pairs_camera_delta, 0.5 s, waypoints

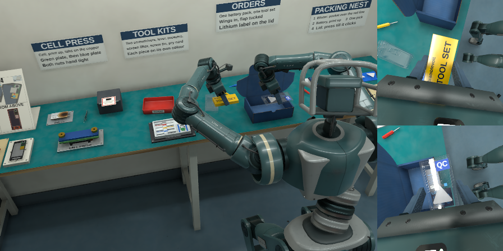R 399 -133 1608, 45 62 64, 21 63 -75, 72. L 165 -122 1614, 43 62 65, 21 63 -74, 54. Base. Camera 1119, -5 -76 -65

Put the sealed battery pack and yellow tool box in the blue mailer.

R: position x=+0 y=+0 z=+0 grip=-3 | L: position x=+0 y=+0 z=+0 grip=-3 | base forward=-11 left=-25 turn_left=-1.5
